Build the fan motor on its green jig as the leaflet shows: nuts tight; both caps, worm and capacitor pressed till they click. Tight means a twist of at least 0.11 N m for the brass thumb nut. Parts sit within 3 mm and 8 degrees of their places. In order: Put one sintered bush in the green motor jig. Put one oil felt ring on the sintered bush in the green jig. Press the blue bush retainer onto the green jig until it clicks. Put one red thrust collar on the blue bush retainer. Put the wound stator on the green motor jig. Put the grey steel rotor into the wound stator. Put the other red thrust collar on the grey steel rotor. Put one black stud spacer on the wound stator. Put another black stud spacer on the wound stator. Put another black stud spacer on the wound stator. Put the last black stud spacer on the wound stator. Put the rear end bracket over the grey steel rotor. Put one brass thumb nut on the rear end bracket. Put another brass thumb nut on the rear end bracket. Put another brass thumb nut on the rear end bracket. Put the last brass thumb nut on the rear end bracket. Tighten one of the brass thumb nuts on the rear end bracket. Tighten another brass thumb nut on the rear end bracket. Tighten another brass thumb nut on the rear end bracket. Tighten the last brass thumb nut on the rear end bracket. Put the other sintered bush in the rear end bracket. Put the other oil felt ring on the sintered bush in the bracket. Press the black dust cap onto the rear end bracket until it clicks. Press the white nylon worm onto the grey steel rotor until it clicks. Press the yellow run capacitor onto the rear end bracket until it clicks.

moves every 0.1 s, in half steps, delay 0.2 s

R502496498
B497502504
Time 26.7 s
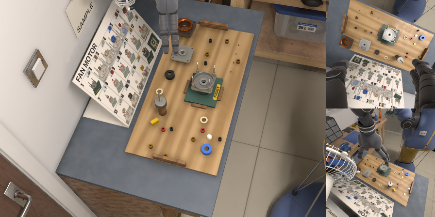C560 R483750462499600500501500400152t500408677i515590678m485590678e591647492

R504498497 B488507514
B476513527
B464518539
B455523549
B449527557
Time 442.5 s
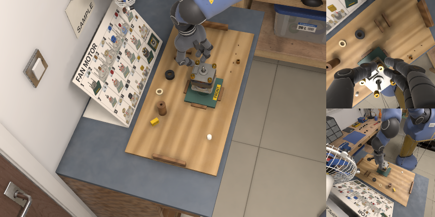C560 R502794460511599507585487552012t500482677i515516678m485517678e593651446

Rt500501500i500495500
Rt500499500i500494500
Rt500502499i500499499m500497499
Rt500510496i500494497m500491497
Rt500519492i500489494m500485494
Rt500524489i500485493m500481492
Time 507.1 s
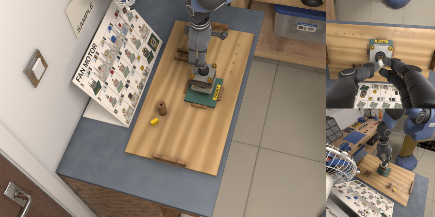C560 R507781450499600500470500405001t500487676i515513679m485507677e612666478

hold
R502504500
R504510499
R504514499
R504514499
R504512499
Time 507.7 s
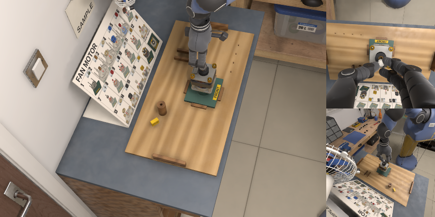C560 R507783450499600500470500405001t500487676i515513679m485507677e611668478

R504510497
hold
hold
R502496500
hold
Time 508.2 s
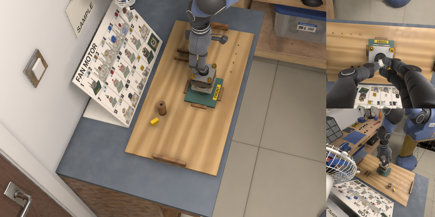C560 R507786450499600500470500405001t500487676i515513679m485507677e611669479

hold
R504502499
R504506499t500503499i500493498
R502504500t500501500i500498499
R502500500t500499500i500501500m500501500
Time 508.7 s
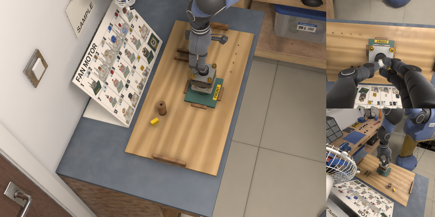C560 R507787450499600500470500405001t500487676i515513679m485507677e610670479

Rt500498500i500502500m500503500
Rt500497499i500503499m500504500
Rt500496499i500504499m500505500
Rt500495500i500505499m500508501
Ri500503500m500508502
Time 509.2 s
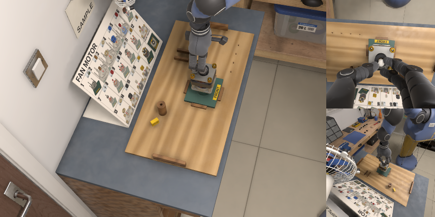C560 R507787450499600500470500405008t500483676i515517679m485510676e610670480

Ri500501500m500506501
hold
hold
hold
R504488497
R504480497
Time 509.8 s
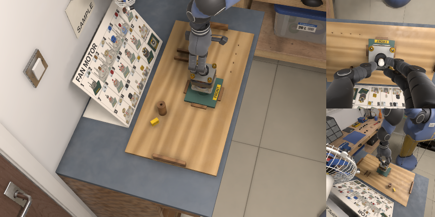C560 R507787450499600500470500405017t500479676i515520678m485518678e610670480

R502474498
R504474497
R504478487
R504484477
R503494471
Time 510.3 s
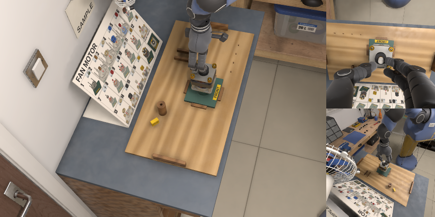C560 R507782448499600500470500405017t500479676i515520678m485518678e611668478

R503500473
R503506483
R503512493
R502514500
R502512500
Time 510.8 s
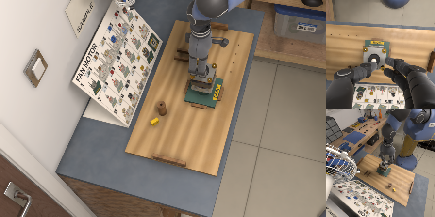C560 R507783444499600500470500405017t500479676i515520678m485518678e610668478

R504514497
R504516497
R502516500
Rt500499502
hold
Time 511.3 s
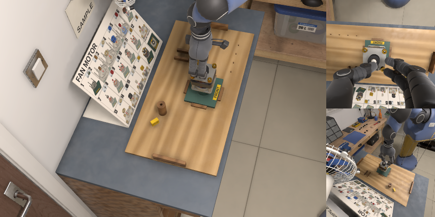C560 R507784444499600501470501405016t500480675i515520678m485518678e608668477

Rt500498503
R502512500t500492503i500505500m500506501
R502492498t500481503i500513500m500514501
R495472495496504501500t500479502m500513500
R475464482496518501500t500483501e485492482
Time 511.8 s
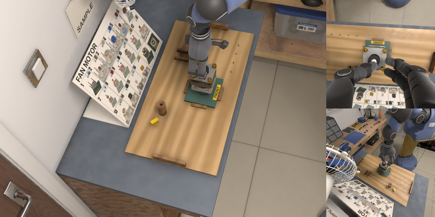C560 R507784444500600501470501405027t500475677i515524678m485524678e608668476

R453470465498534502500t500498499
R435502454500546502500t500504499
R425532452500552500500t500506499e413518456
R423550452500552500500e411524452
R425552452500552502500e414536458
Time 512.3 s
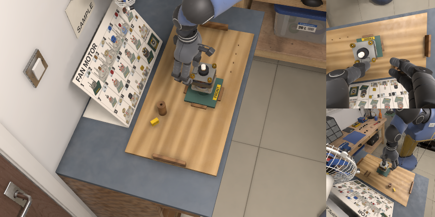C560 R493782436500600500441500419046t500464677i515532678m485532678e596667468

R427552452499552504500e417546464
R425554452499552504500e416550462
R425556454498550502500
R430556457500548502500
R441552462501542504500
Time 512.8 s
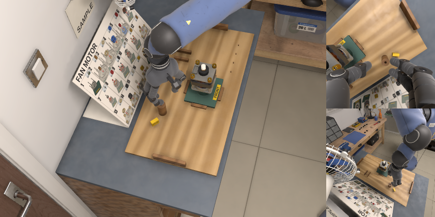C560 R472797424501600500411501455044t500466677i515532678m485533678e573676455

R463546474499528504500
R483540487499514504500
R495532497
R499522496
hold
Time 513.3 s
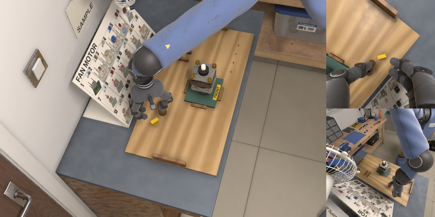C560 R462810418500600500403500476044t500466677i515532678m485533678e563685450

R502500500500500500500
hold
hold
hold
hold
R504496499
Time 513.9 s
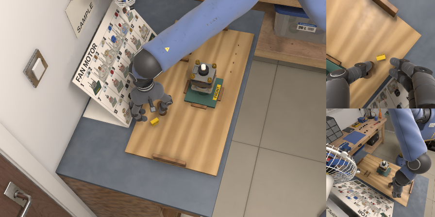C560 R462812418500600500403500476044t500466677i515532678m485533678e562686450

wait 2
R504506497500502500500
R502520498
R502530500
R502534500
R504532499
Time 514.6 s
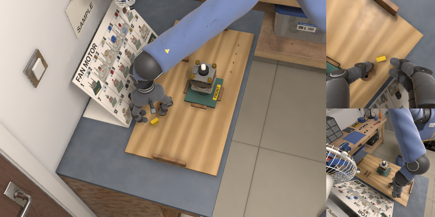C560 R461816418500600500403500477044t500466677i515532678m485533678e561688450

R504526499
R504518499
R504512499
R502506498
R502500498
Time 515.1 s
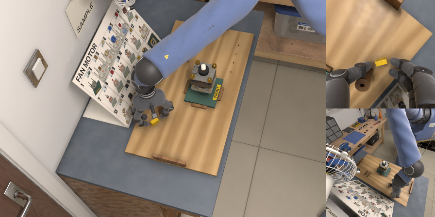C560 R462823418500600500403500477044t500466677i515532678m485533678e559691451

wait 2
Rt500506500i500494500m500495500
hold
Rt500506500i500494500m500495500
Rt500506500i500494500m500495500
Rt500506500i500494500m500495500
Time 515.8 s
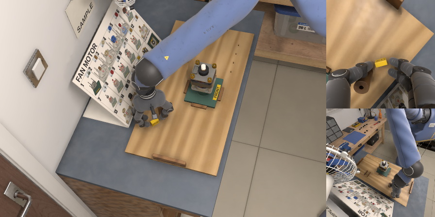C560 R462824418500600500403500477035t500471677i515528678m485529678e559692451

Rt500506500i500494500m500495500
Rt500501499i500499499m500495500
Rt500500499m500495500
Ri500499499m500495500
Ri500499500m500495500
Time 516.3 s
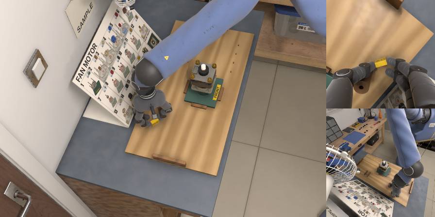C560 R462824418500600500403500477024t500476677i515524679m485521678e559692451

Rm500495500
Rm500495500
Rm500495500
Rm500495500
Rm500495500
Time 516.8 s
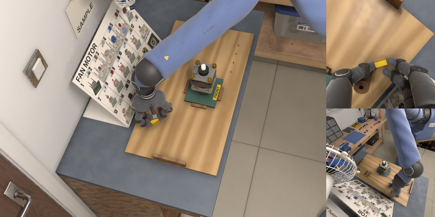C560 R462824418500600500403500477021t500475677i515524678m485513678e559692451

Rm500495500
Rt500502499i500497499m500499499
Rt500505498i500495498m500499498
Rt500508498i500493498m500497498
hold
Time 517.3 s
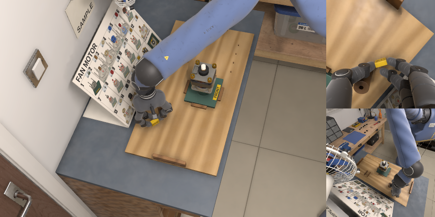C560 R462824418500600500403500477018t500476676i515524678m485508677e559692451

R502488500
R502474500i500492498
R504454499i500491497
R504432499m500499500
R507420503500498500500
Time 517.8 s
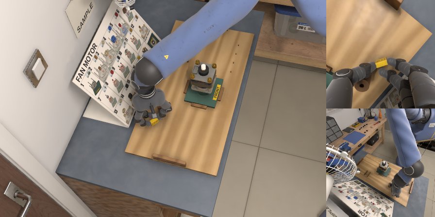C560 R461821418500600500403500477014t500478676i515524678m485505676e560690451

R516418509500494500500
R533426527500486500500
R553432546500474500500
R569438561500466498500
R574440566502464498500
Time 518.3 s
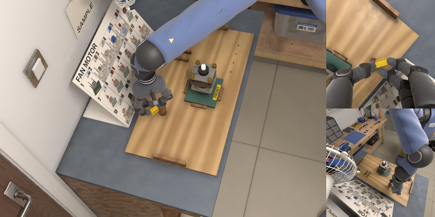C560 R468800424499600500406499467014t500478676i515524678m485505676e571680456

R576440566502464498500
R574442566502462498500e572468540
R574444566502462498500
R572450563502464498500
R565460558502468498500
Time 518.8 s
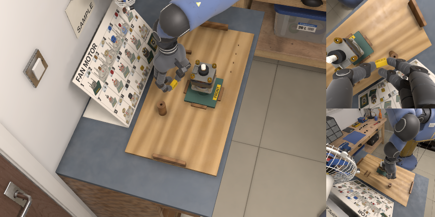C560 R487785441499600499422498437014t500478676i515524678m485505676e593672470

R553474548502474498500
R540488534502480498500
R526502520502488498500
R516510511502494500500
hold
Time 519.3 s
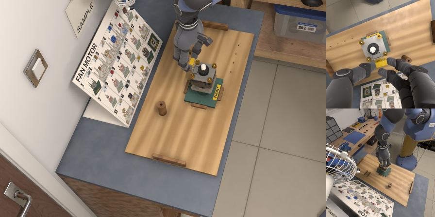C560 R499780452499600499437499422014t500478676i515524678m485505676e606669477

hold
hold
R506506499500502498500
R506516501500506500500
R504522501
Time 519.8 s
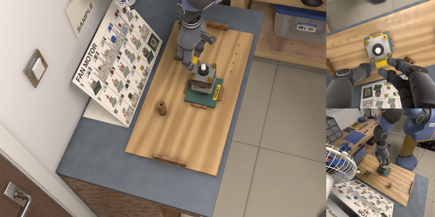C560 R500782453499600500438499421014t500478676i515524678m485505676e606670477

R504524499
R504520497
R504516497
R504510497
R504508499
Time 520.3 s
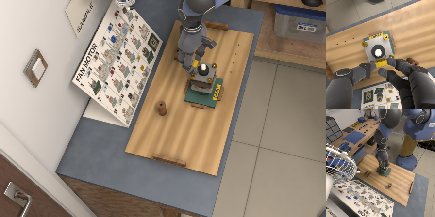C560 R501789453499600500436500423014t500478676i515524678m485505676e605673480

hold
hold
R502498498
hold
Rt500504499i500493499
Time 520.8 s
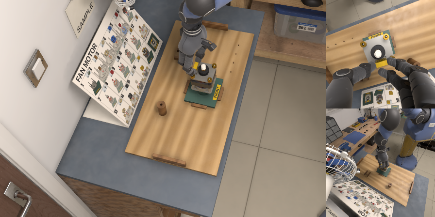C560 R501790453499600500436499423014t500478676i515524678m485505676e605674480

R504498499t500501500i500498500
Rt500499500i500501500m500501500
Rt500498500i500502500m500503500
Rt500497500i500503500m500504500
Rt500496500i500504500m500505501
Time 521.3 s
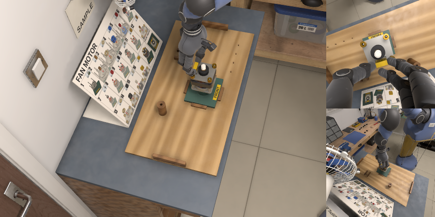C560 R501790453499600500436499423016t500477676i515525679m485505676e605674480

Rt500491500i500511499m500520501
Rt500494500i500512500m500521502
Rt500496500m500517501
Ri500499500
Ri500495500m500504500
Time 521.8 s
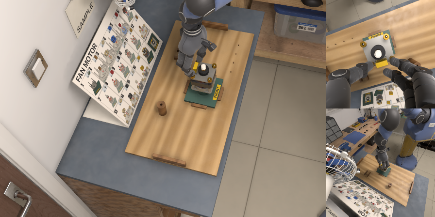C560 R501791453499600500436499423039t500469676i515536678m485525677e605674480

hold
Ri500496500
hold
hold
R502486498
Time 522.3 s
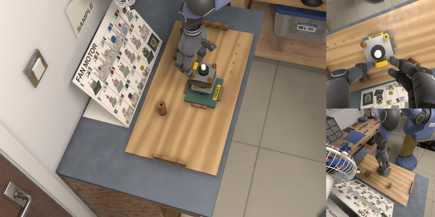C560 R501791453499600500436499423040t500468676i515531678m485530678e605674480

R504474497
R504468497
R504470497
R498476490
R493482481
R487490472e474492476
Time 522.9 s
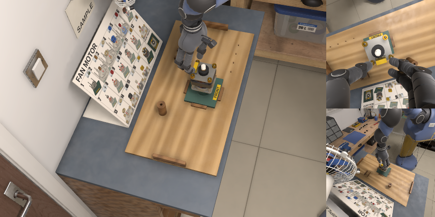C560 R501785453499600500436499423040t500468676i515530678m485531678e606671478

R486496466
R489502471
R493504481
R499508492
R502510498
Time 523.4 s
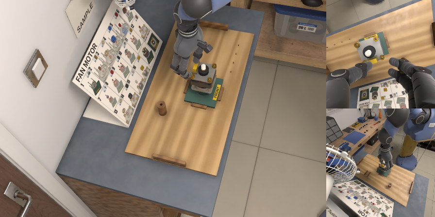C560 R497784446499600500436500423040t500468676i515530678m485531678e601670474

R504510499
R504510497
R504512497
R504514497
R504514497
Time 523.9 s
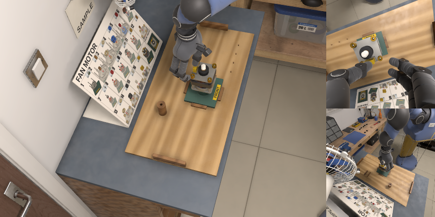C560 R497787445499600501436500423041t500467676i515530678m485531678e600671474

R504514499
Rt500501501
hold
hold
R504482497t500490501i500510500m500509500
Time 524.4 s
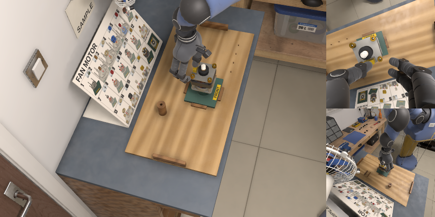C560 R497788445500600501436501423040t500468676i515530678m485531678e599671474

R504454497t500487501m500510500
R504424499t500490500
R506412499t500497500
R506420497
R502442498
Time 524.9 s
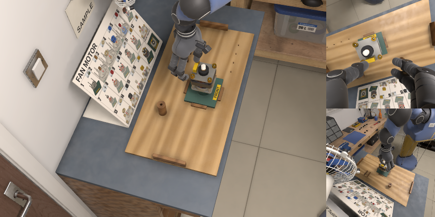C560 R496778445499600500436499423061t500457677i515540678m485540678e604666472

R500468498
hold
R504496499
hold
hold
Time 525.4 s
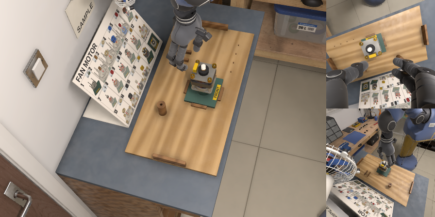C560 R497768445499600500436499423061t500457677i515540678m485540678e605662469

hold
hold
hold
R504496497
R504496497
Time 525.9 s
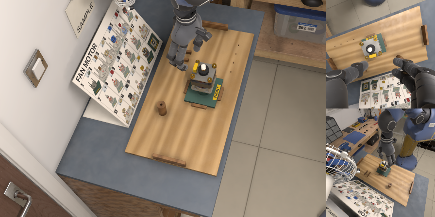C560 R497768445499600500436499423061t500457677i515540678m485540678e605662469

hold
hold
hold
hold
hold
